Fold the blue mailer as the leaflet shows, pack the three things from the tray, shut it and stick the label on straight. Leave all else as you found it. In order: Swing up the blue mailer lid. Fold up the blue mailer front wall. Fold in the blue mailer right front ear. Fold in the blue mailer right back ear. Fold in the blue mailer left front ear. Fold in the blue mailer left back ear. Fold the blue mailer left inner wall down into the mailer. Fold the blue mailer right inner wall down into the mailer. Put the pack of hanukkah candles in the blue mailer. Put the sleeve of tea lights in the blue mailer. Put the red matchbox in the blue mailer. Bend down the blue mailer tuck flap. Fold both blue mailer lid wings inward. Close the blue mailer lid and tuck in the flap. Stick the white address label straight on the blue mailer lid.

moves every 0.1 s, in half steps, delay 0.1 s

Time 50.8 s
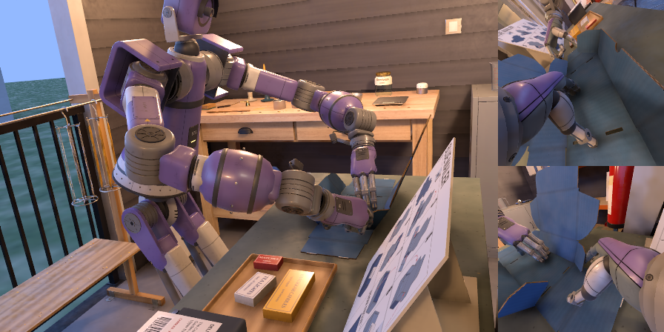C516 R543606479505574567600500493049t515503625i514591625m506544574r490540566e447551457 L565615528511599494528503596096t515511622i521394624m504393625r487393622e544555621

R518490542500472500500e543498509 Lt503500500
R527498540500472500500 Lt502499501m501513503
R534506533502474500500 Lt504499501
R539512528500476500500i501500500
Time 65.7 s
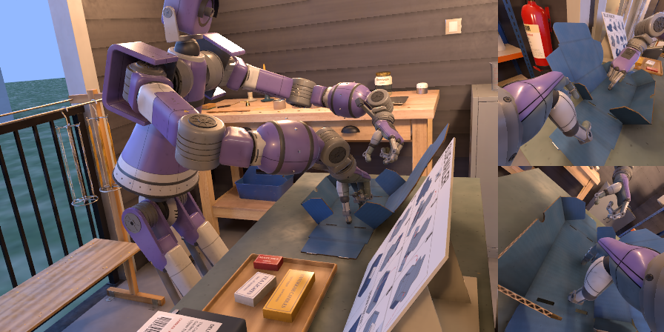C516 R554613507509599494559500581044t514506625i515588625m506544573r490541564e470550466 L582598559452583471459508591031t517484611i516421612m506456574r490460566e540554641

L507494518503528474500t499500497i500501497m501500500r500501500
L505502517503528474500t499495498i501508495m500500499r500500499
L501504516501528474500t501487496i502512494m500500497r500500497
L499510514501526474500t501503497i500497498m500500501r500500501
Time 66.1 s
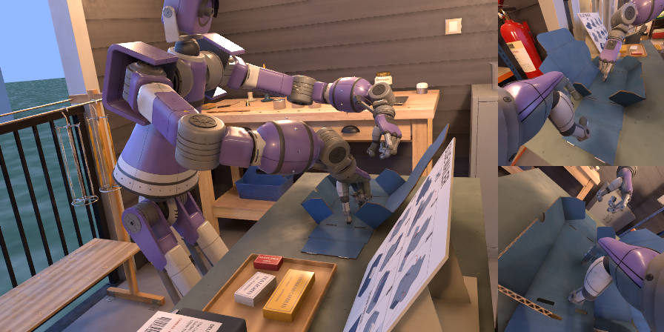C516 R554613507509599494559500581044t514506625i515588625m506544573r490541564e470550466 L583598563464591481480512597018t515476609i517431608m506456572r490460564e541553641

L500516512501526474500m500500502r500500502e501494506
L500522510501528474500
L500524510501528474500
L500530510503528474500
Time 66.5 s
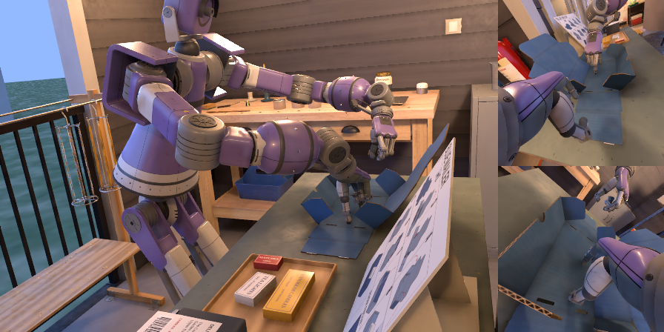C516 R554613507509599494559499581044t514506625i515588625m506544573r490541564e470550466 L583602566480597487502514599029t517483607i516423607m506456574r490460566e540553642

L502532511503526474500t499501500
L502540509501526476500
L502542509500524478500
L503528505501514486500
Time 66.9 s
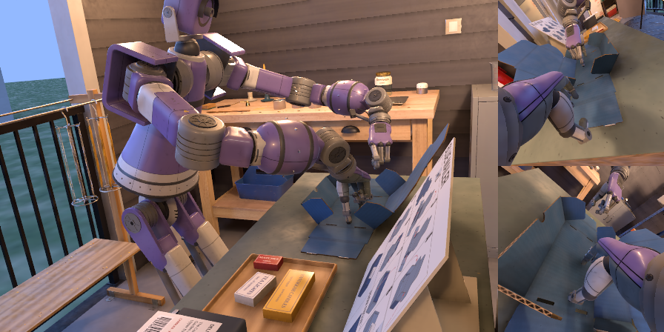C516 R554613507509599494559500581044t514506625i515588625m506544573r490541564e470550466 L583610568495599490523510597029t516484607i516423607m506456574r490460566e539555642

hold
hold
hold
R497530495 L500522498
R497532495 L498538500502500502500
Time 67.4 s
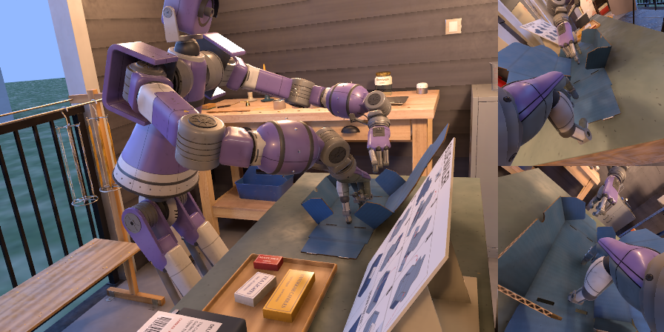C516 R554613507509599494559499581044t514506625i515588625m506544573r490541564e470550466 L584611569498600491525510596030t516484607i516423607m506456574r490460566e539556642

R497534495 L496542497
L501528496
R495534493 L500520492
L498510487
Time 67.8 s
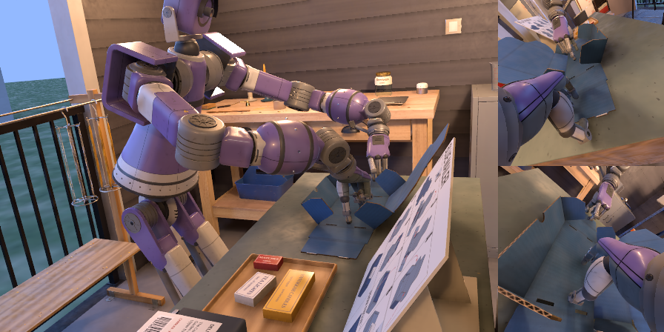C516 R555613507509599494559499581045t514505625i515587625m506544573r490541564e470550466 L583618569497600491525509596030t516484607i516423607m506456574r490460566e538559640

L497504485
L497500485498500500500
L496494487496500501500t501499500
L498488487493500503500
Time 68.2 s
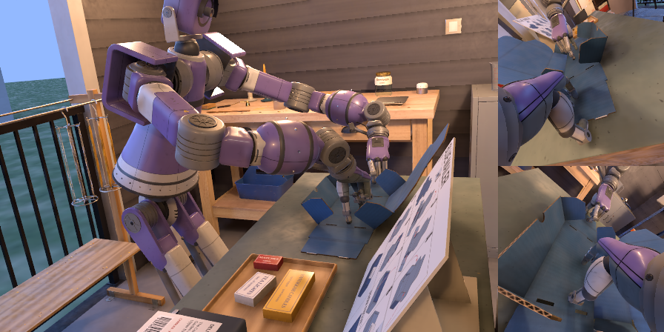C516 R555613507509599494559499581045t514505625i515587625m506544573r490541564e470550466 L582618567498600491525510596032t515486608i516423607m506456574r490460566e538559640

L498482487493500503500
L496480487493500503500t502496498
L495476485491500504500
L493474482489500504500t502495497e503492507
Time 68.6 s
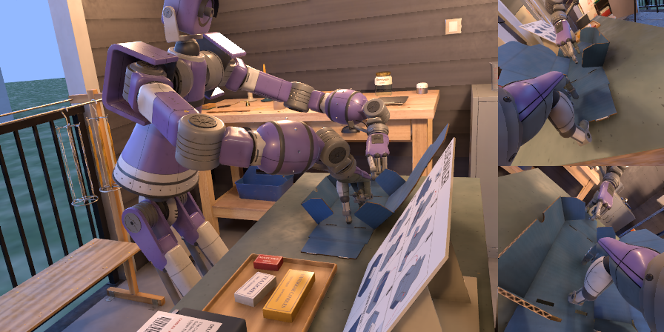C516 R555613507509599494559499581045t514505625i515586625m506544573r490541564e470550466 L582614567496599487524514596032t515487608i516423607m506456574r490460566e538558641

L492474478491500502500t502494497
L493474476493500503500
L489472473t501495497
L487472471500500502500
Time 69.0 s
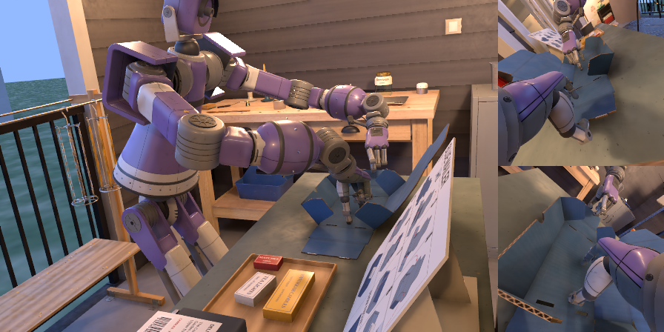C516 R555614507510599494559499581045t514504625i515586625m506544573r490541564e470550466 L581608565495598481524519595030t517484607i516423607m506456574r490460566e538556643

L487472465509500498500
L485470460517500495500t500499499
L483468460522500494500t499501500
L482464456524500494500t499503501
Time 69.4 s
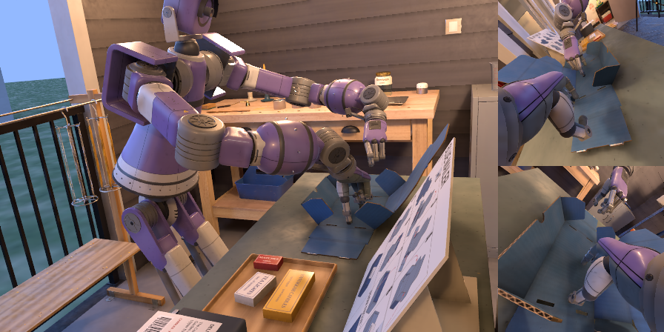C516 R554614507509599494559499581045t514505625i515587625m506544573r490541564e470550466 L578601558497599489525511596025t517480605i516423607m506456574r490460566e541552640

L481470453525500495500t499504501
L481472451525500495500
L480478449524500494500
L478482449519500496500
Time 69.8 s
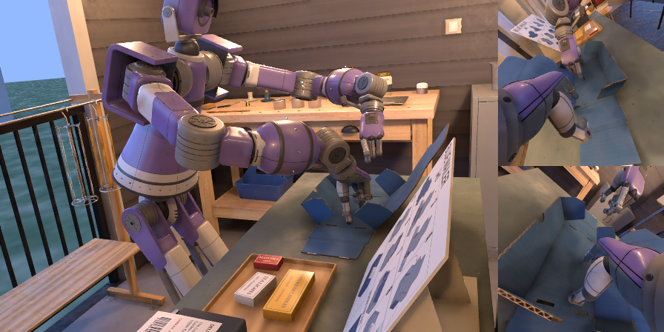C516 R554614507509599494559499581045t514505625i515587625m506544573r490541564e470550466 L573595550502600507525493597029t516484607i516423607m506456574r490460566e546547630

L479484451506500499500e511486464
L484486458491500502500e505496487
L485486464478500506500
L489488471474500507500
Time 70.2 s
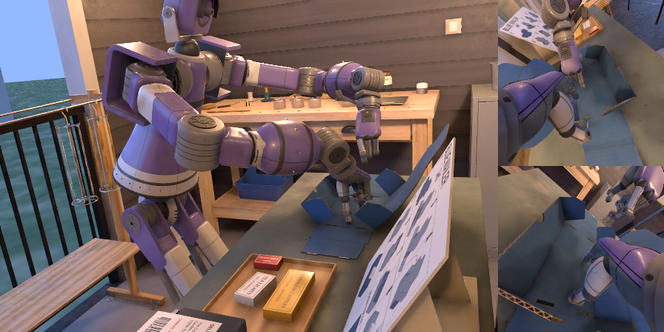C516 R554614507509599494559499581045t514505625i515586625m506544573r490541564e470550465 L569591540502600508525491596029t516484607i516423607m506456574r490460566e547546626

L498492487476500507500
L507496505485500505500
L519494528
L526490542498500502500
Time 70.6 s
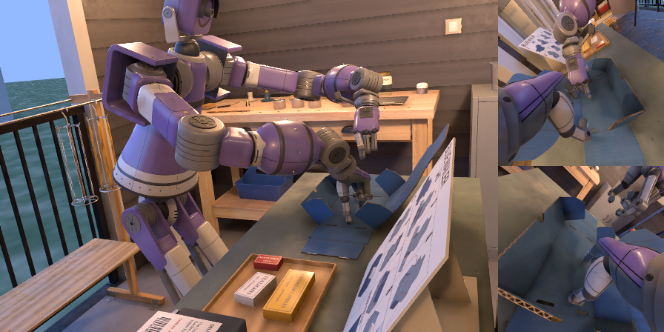C516 R555614507509599494559499581045t514505625i515586625m506544573r490541564e470550465 L568589539498600494525506597029t516484607i516423607m506456574r490460566e545548630

L529478549498502498500
L527470548499504496500
L527470550500506492500
L528476556500508490500
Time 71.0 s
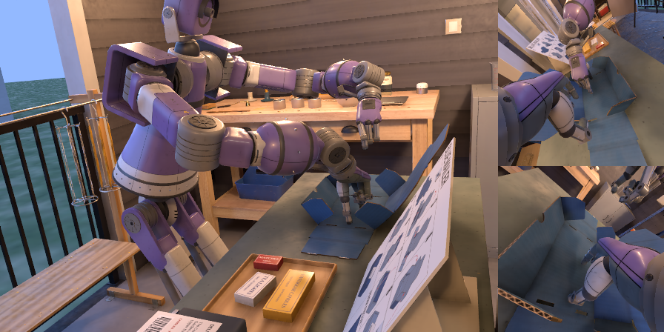C516 R555614507509599494559499581045t514505625i515586625m506544573r490541564e470550465 L573583549500600493527507596029t516484607i516423607m506456574r490460566e544546638

L530482565499512484500e488480549
L531486571500514478500
L532486576499516473500
L527490569500516478500
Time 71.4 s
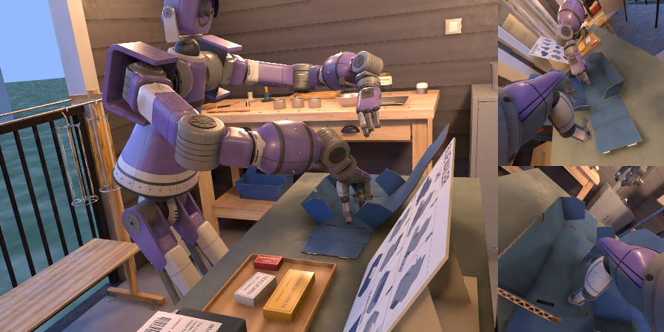C516 R555614507509599494559499581045t514505625i515586625m506544573r490541564e470550466 L579579563514599492536503593029t516484607i516423607m506456574r490460566e541542648

L520492545501510486500
L511500516
L504502499500500500500
hold
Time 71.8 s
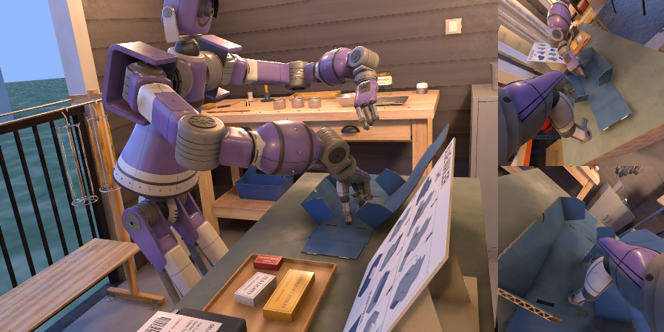C516 R554614507509599494559499581045t514505625i515586625m506544573r490541564e470550466 L582577572522597490541500591029t516484607i516423607m506456574r490460566e540541653

hold
L505536495500496508500
L507568493501490515500
L508584491500488518500
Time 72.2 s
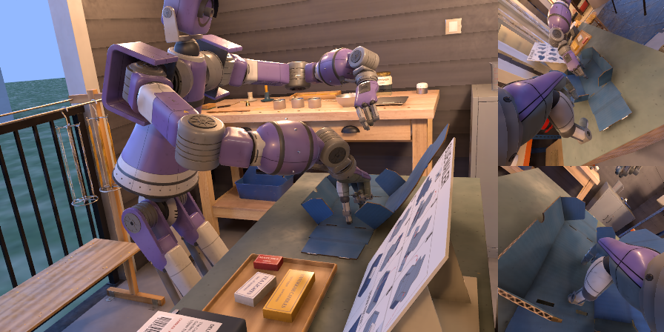C516 R554614507509599494559499581045t514505625i515586625m506544573r490541564e470550466 L582582571519598491540501592029t516484607i516423607m506456574r490460566e539544651

L508580491498488518500
L507582493498488518500e500528482
L507582493500488518500e500526478
L507582493500488518500
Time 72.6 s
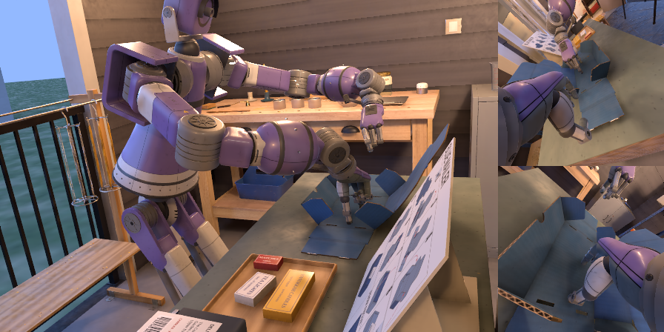C516 R554614507509599494559499581045t514505625i515586625m506544573r490541564e470550466 L582598570507599491531506595029t516484607i516423607m506456574r490460566e539550647

L506578491499490516500
L505550495500494510500
L505518497
hold
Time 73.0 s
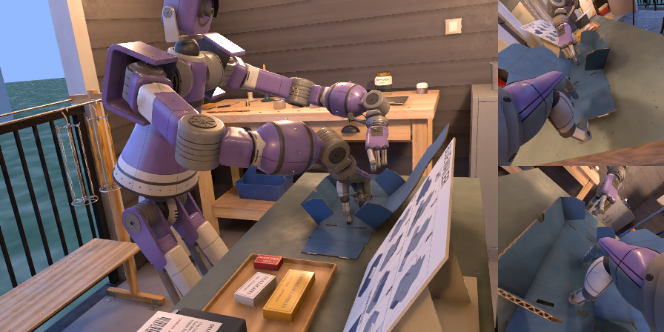C516 R555614507509599494559499581045t514505625i515586625m506544573r490541564e470550466 L582611569497600491525510596029t516484607i516423607m506456574r490460566e539555643

L502502498
L502506498
R495532495 L503522496
L503536495
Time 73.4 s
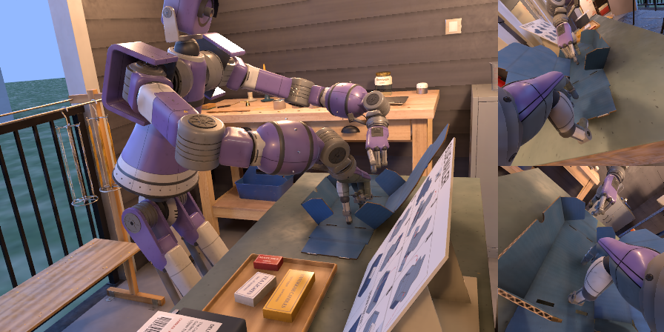C516 R554614507509599494559499581045t514505625i515586625m506544573r490541564e470550466 L583611569498600491525509596029t516484607i516423607m506456574r490460566e539556643

L501536494
L501528496
L499520494
L500514490
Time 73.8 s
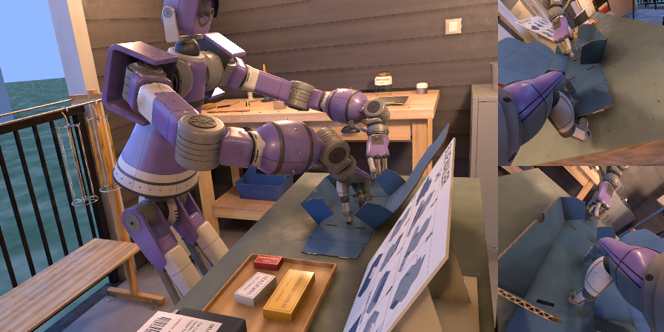C516 R554614507509599494559499581045t514505625i515587625m506544573r490541564e470550466 L582618568497600491525509596029t516484607i516423607m506456574r490460566e538558641

L497506485
L495504485
L495500485498500502500
L498494489
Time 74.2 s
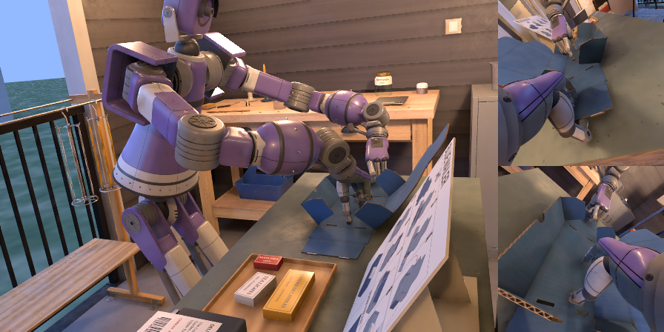C516 R554614507509599494559499581045t514505625i515587625m506544573r490541564e470550466 L581618566497600491525509596029t516484607i516423607m506456574r490460566e538559640

L502488492496500501500
L503484495494500501500
L501482496493500503500
L501480494493500503500
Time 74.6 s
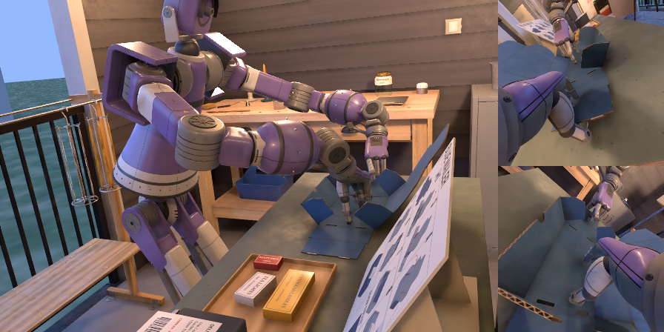C516 R554614507509599494559499581045t514505625i515587625m506544573r490541564e470550466 L580615564497599487525513596029t516484607i516423607m506456574r490460566e538559641

L500478492491500502500
L500476492491500502500e500492510
L498476489493500503500e502490509
L497474485
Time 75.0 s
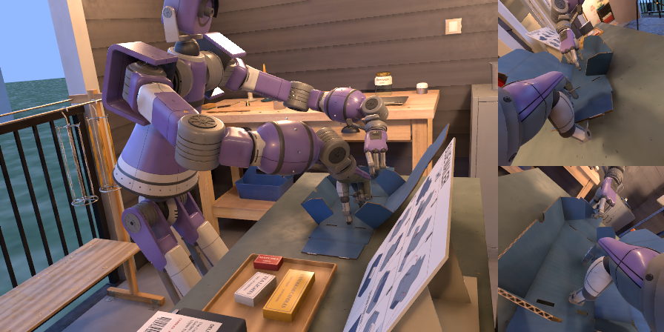C516 R554614507509599494559499581045t514505625i515587625m506544573r490541564e470550466 L580610563495598482524519595029t516484607i516423607m506456574r490460566e538557642

L494472480502500500500
L492470478508500500500
L489468471515500497500
L488468467521500496500t501500500
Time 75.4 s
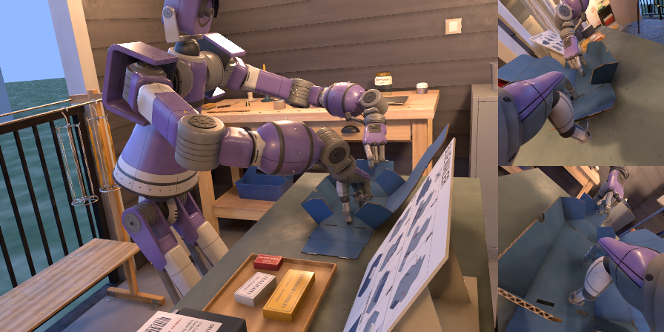C516 R554614507509599494559499581045t514505625i515587625m506544573r490541564e470550466 L578604560495599484524516596030t516484607i516423607m506456574r490460566e540554642

L483468460524500494500
L482470456524500494500
L481474451524500493500
L479478451524500494500
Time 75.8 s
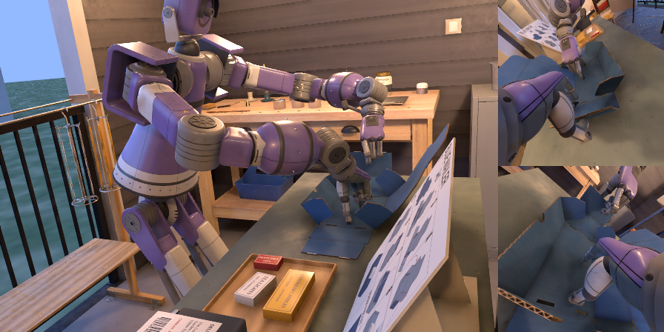C516 R554614507509599494559499581045t514505625i515586625m506544573r490541564e470550466 L574597552500600501525499597030t516484607i516423607m506456574r490460566e544549634

L478484449524500494500
L478486447519500496500e515476444
L482484456498500502500
L487480465478500506500
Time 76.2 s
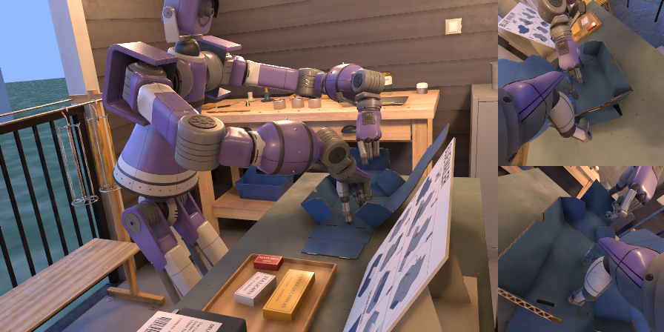C516 R554614507509599494559499581045t514505625i515587625m506544573r490541564e470550466 L569593542504599515524485596030t517484607i516423607m506456574r490460566e547545624

L489484471472500509500t499499500
L493488476474500507500
L501496494483500505500
L513496519489500504500
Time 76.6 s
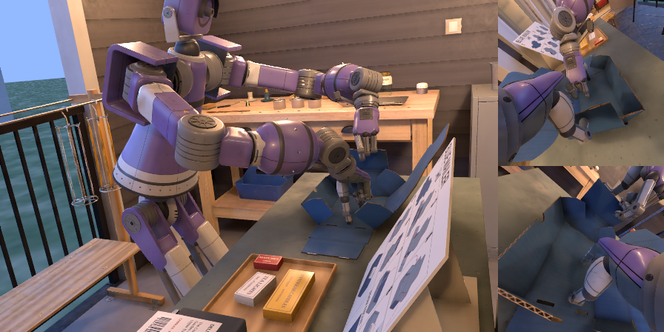C516 R554614507509599494559499581045t514505625i515587625m506544573r490541564e470550466 L567589537499600497525504597029t516484607i516423607m506456574r490460566e546548628

L522492535
L526486544
L526476546500502498500
L525470548501504494500
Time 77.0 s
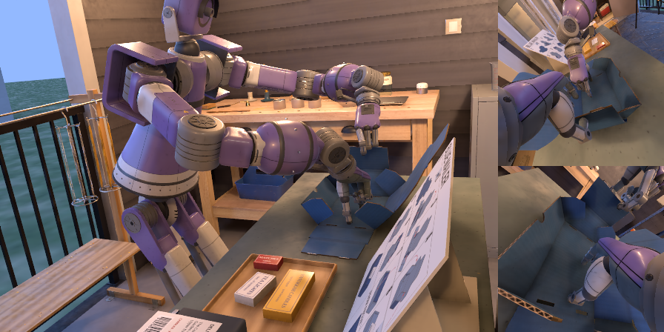C516 R554614507509599494559499581045t514505625i515587625m506544573r490541564e470550466 L570587544498600493525507597029t516484607i516423607m506456574r490460566e545547634

L527472550500506490500t500500499
L526480556500508488500t500501500e493480544
L528484565499512484500e488480551
L529486569498514477500
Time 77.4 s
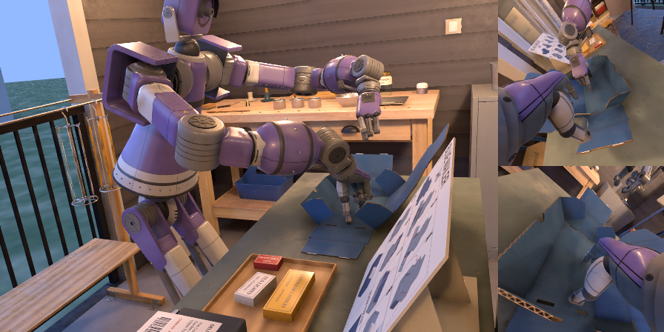C516 R554614507509599494559499581045t514505625i515587625m506544573r490541564e470550465 L575581556506600493530505595029t516484607i516423607m506456574r490460566e543543643

L530486573499516475500
L529488571500514478500
L520492543501510486500
L509500514
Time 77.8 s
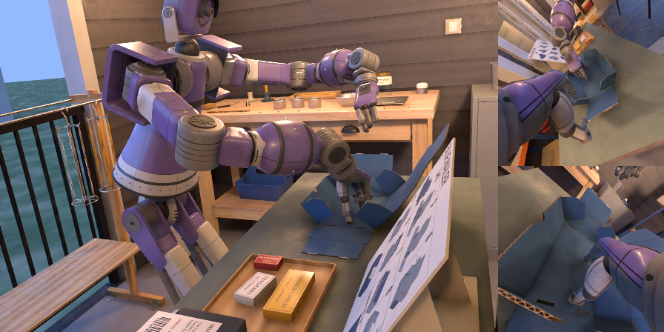C516 R554614507509599494559499581045t514505625i515587625m506544573r490541564e470550466 L581577571521597490540500592030t516484607i516423607m506456574r490460566e539541653

hold
hold
hold
L503502496t501501504i499497506
Lt502508512i498488514
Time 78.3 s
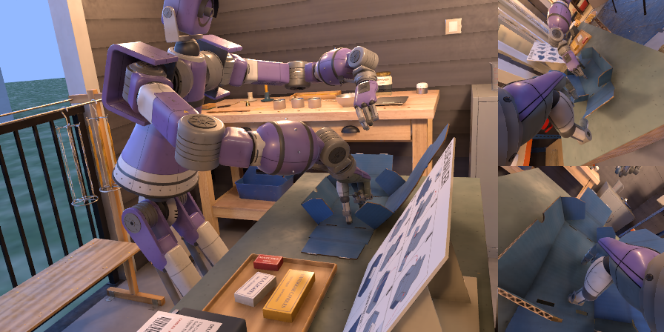C516 R554614507509599494559499581045t514505625i515587625m506544573r490541564e470550466 L581577571522597491541500591031t516485608i516422609m506456574r490460566e539541653

Lt501517516i499478516
Lt498524511i500478509
Lt500519504
Lt499509500i501496499
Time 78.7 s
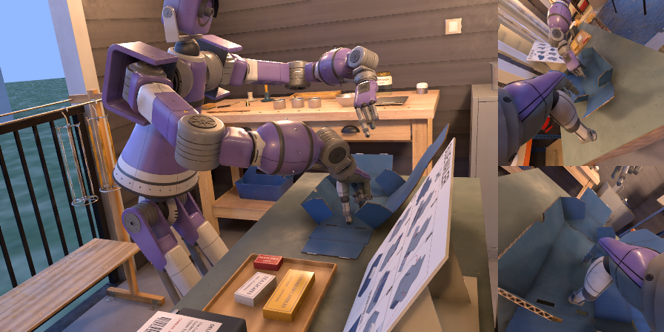C516 R554614507509599494559499581045t514505625i515587625m506544573r490541564e470550466 L581577571522597491541500591068t516509624i515396624m506456574r490460566e539541653

Lt499503499
hold
hold
L517524526491500504500t500492501i500504501
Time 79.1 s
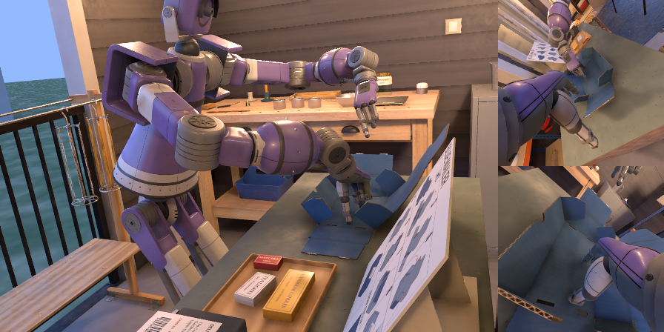C516 R554614507509599494559499581045t514505625i515587625m506544573r490541564e470550466 L581577571522597491541500591070t515512623i515397625m506456574r490460566e539541653

L531548551482500509500t500486502i500510501
L533568558482498509500t500485501i500511500
L525570540487500506500t500488500
L513570517493500505500t500490499i500508499
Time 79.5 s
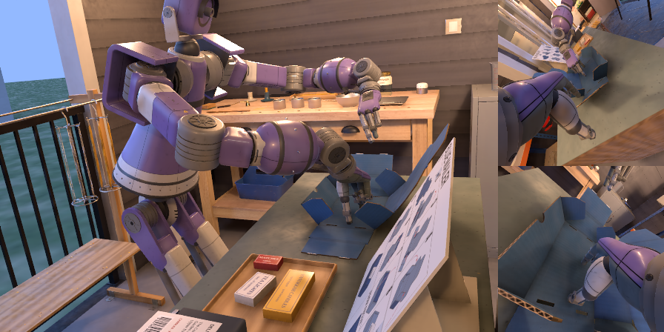C516 R554614507509599494559499581045t514505625i515587625m506544573r490541564e470550466 L586589581517596480541512591047t515495625i515410626m506456574r490460566e535546657

L503562496t500496500i500504500e497518495
L493546476500500500500t501482499i501519499m500500498r500500498
L487528463t500499500i500503500m499500500r500500501
L481504453498500502500t500489499i500511499m500500499r500500499
